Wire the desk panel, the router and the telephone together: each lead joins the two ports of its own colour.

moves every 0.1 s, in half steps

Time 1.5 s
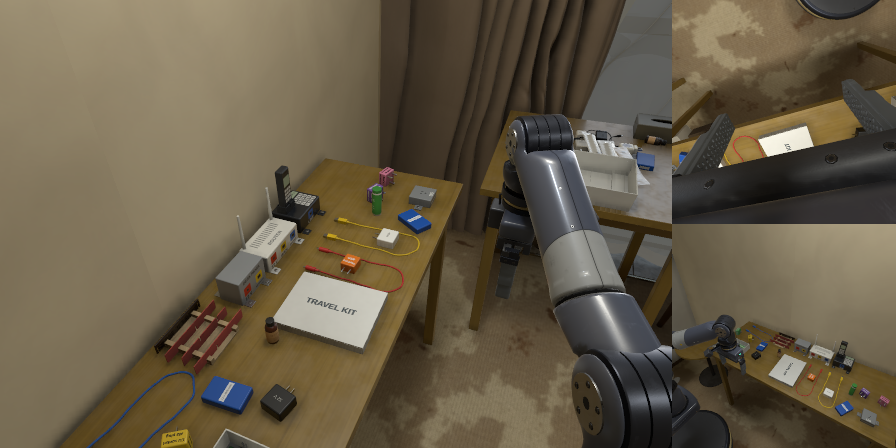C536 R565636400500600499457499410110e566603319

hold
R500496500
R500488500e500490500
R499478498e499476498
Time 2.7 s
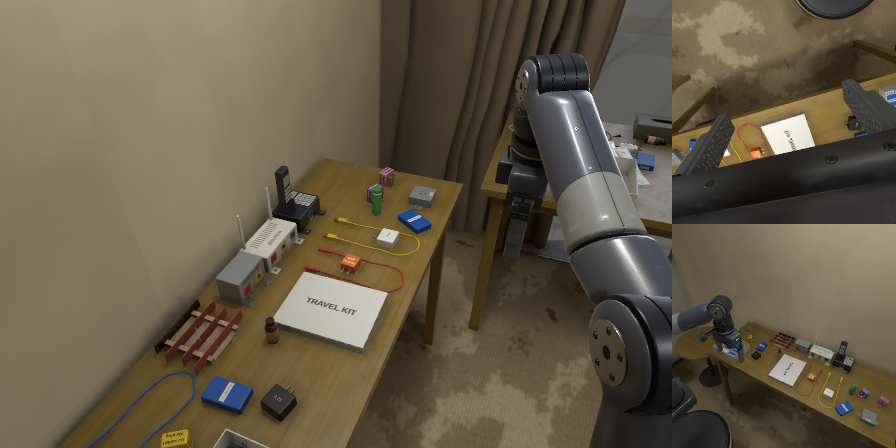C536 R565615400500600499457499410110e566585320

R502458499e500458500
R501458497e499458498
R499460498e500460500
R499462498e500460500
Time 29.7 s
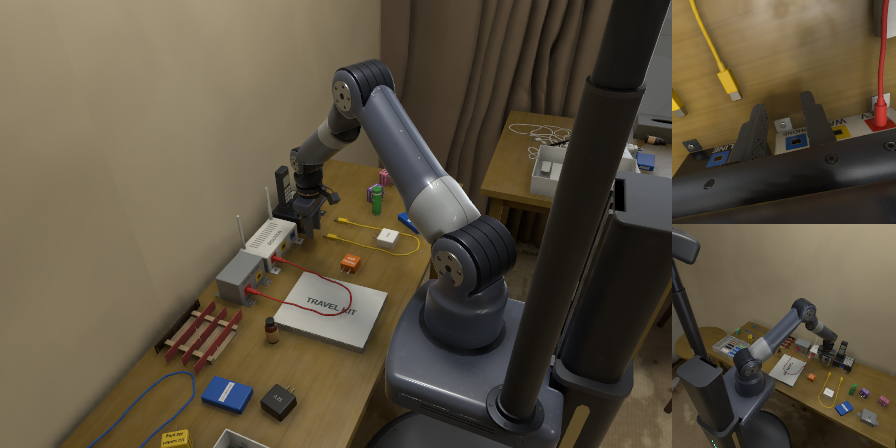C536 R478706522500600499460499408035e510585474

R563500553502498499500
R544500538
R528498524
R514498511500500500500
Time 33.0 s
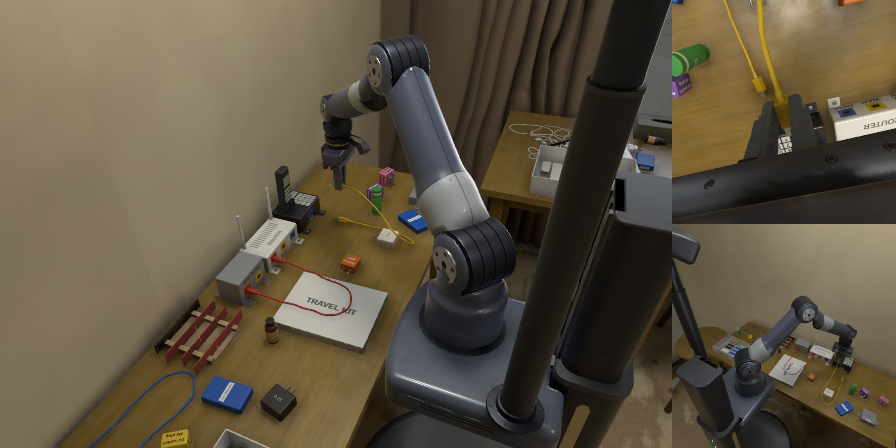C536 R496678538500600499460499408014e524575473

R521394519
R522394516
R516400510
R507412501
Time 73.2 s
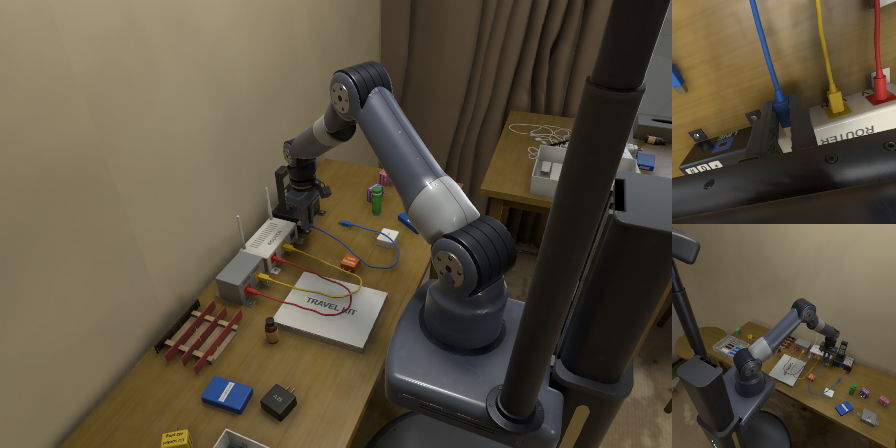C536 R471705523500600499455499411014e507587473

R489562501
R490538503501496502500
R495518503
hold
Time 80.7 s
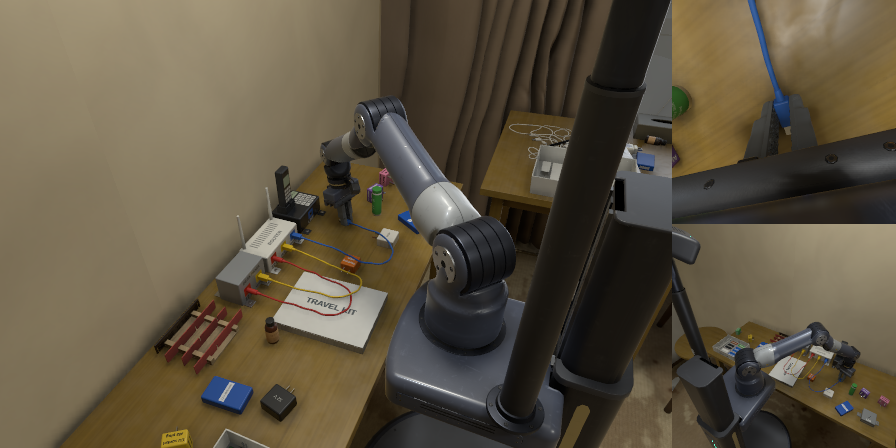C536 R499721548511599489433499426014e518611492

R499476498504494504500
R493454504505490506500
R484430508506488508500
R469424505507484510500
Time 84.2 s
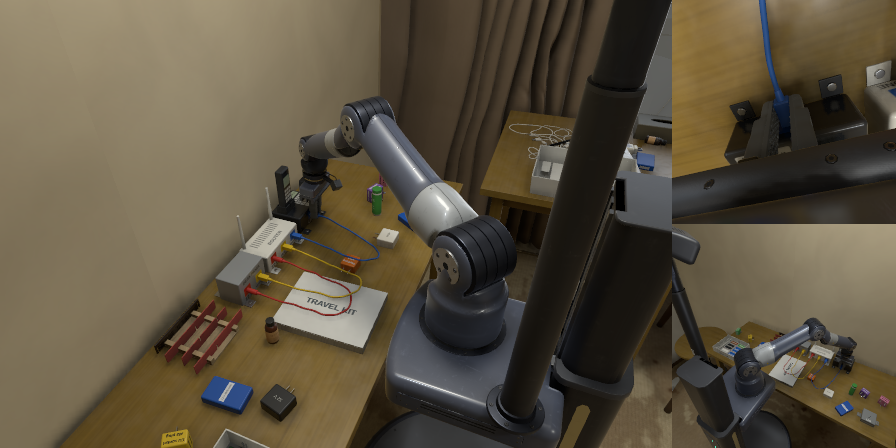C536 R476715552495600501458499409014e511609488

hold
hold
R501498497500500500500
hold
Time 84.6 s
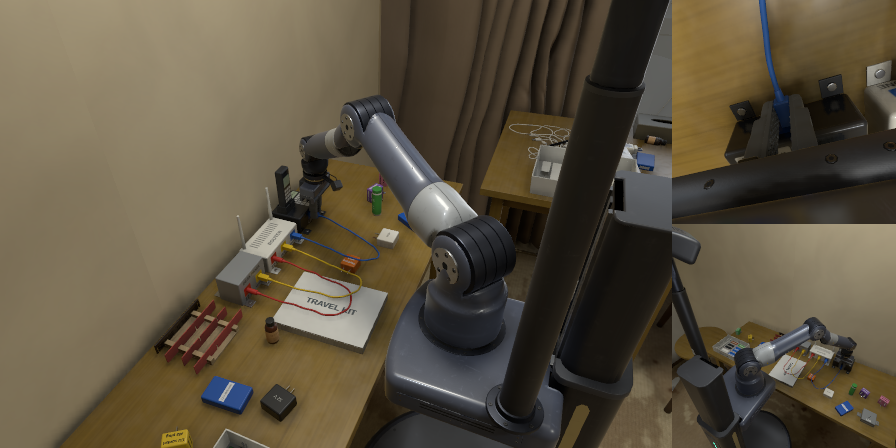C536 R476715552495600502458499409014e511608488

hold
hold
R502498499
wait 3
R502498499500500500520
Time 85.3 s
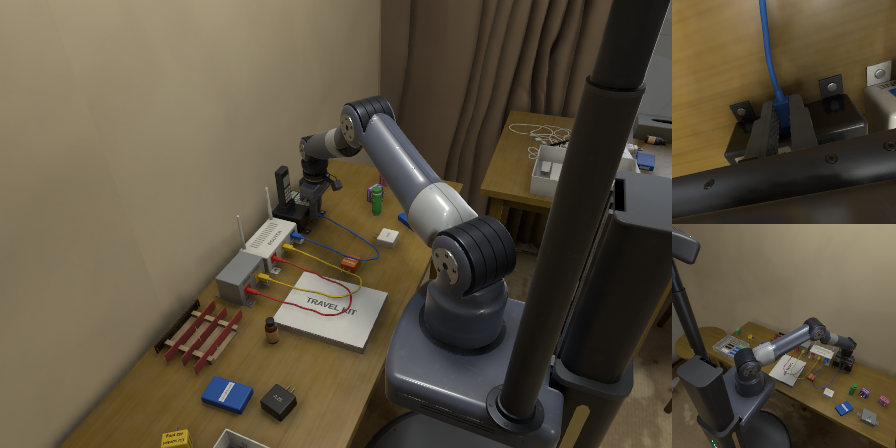C536 R476715552494600502458499409014e511609488

hold
hold
hold
hold
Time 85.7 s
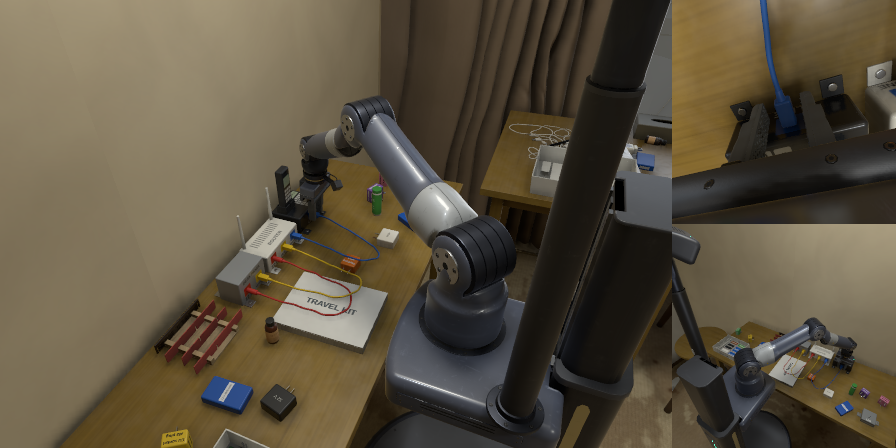C536 R476715552495600502458499409034e511609488

R504488496498500496500
R507474492495500491500
R511454490495500491500
R513436487
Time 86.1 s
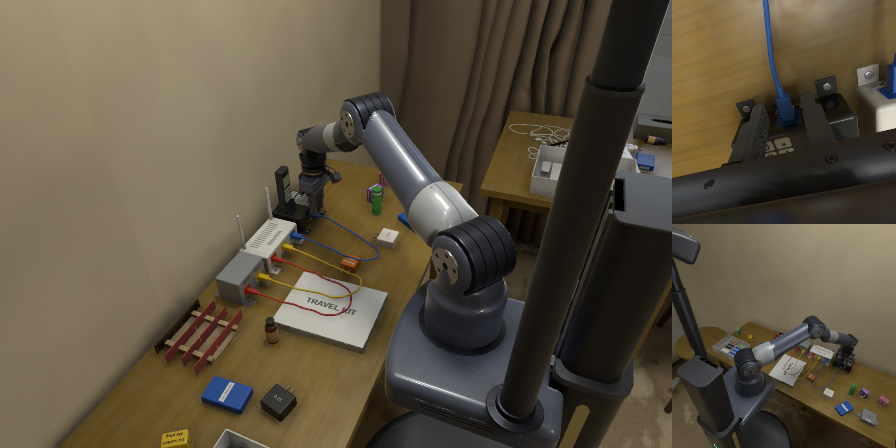C536 R477708551500600499458499409034e511606487

R522424478
R532420466
R538428456
R544434449
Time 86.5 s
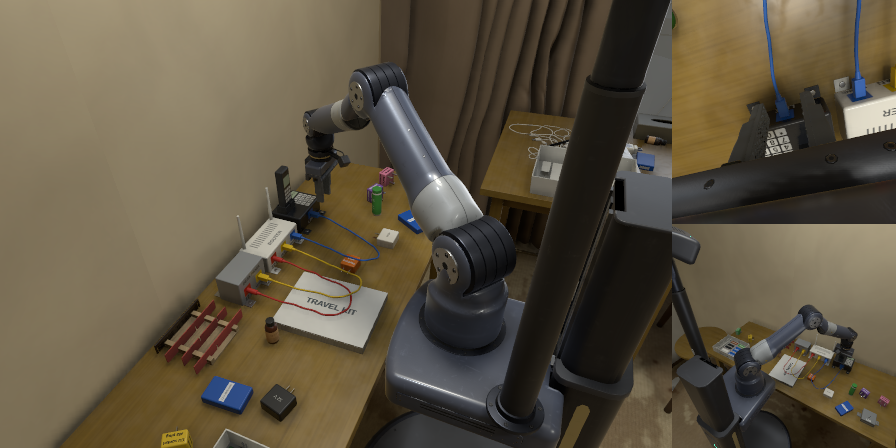C536 R484692543499600499458499409034e516589481

R542446450
R538454456
R529464465
R521474476
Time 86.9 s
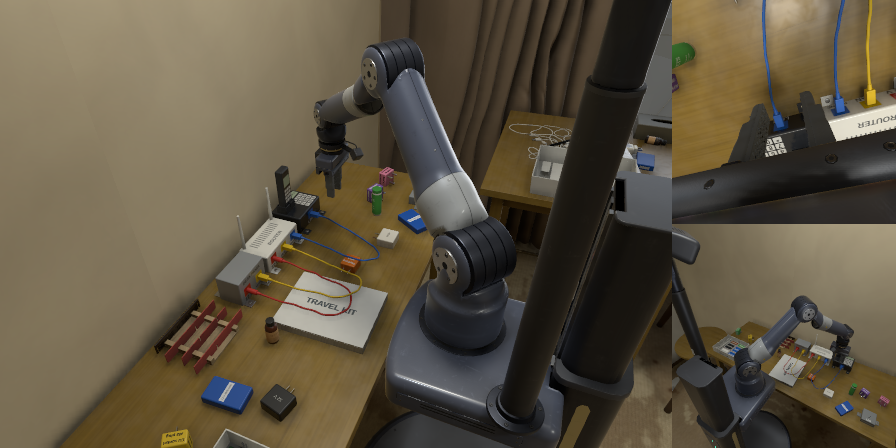C536 R491683535499600499458499409034e522575472

R512486487
hold
hold
hold
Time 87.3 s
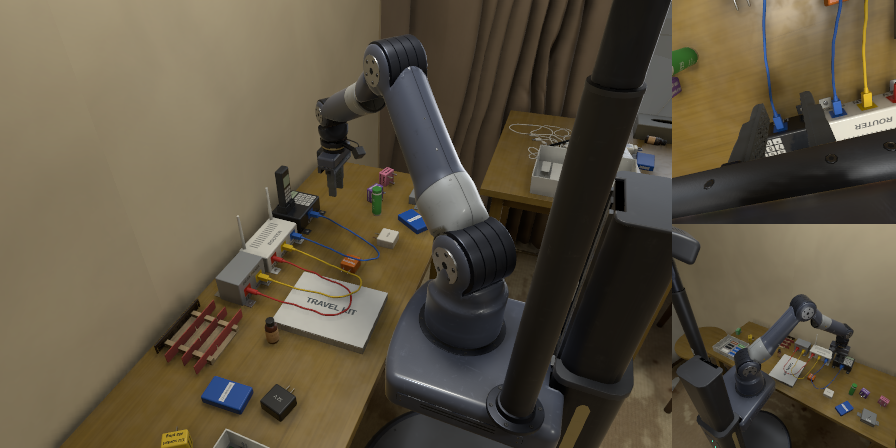C536 R492682533500600499458499409034e523574471

hold
hold
hold
hold
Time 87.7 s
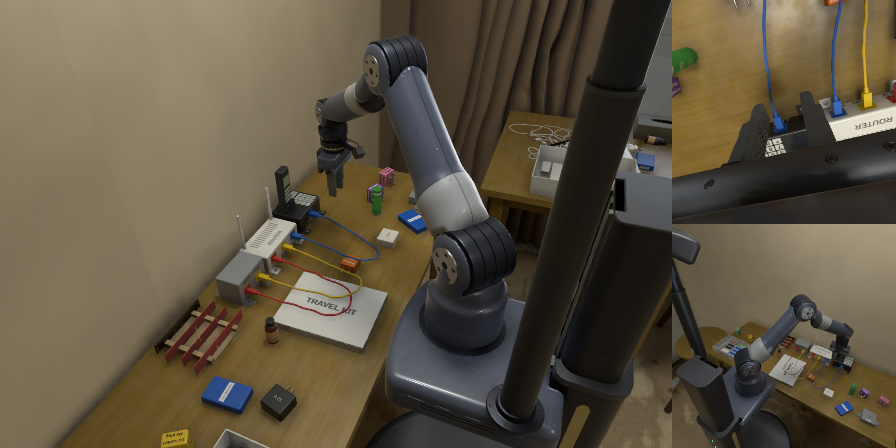C536 R492682533500600499458499409034e523574471

hold
hold
hold
hold
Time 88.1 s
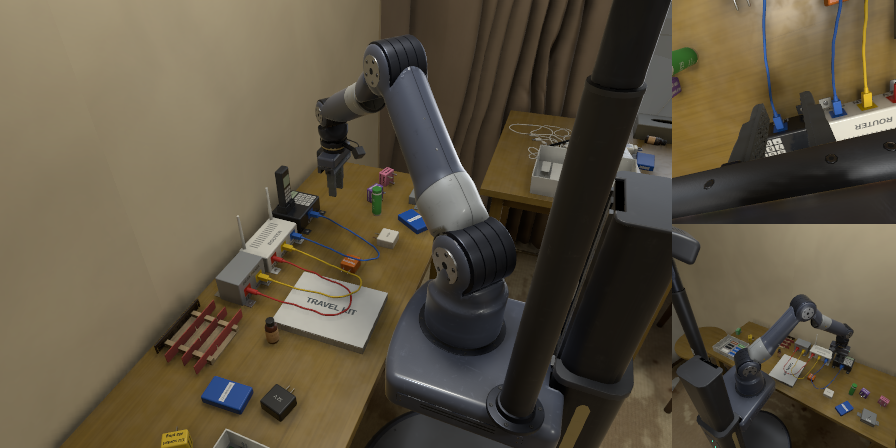C536 R492682533500600499458499409034e523574471

done
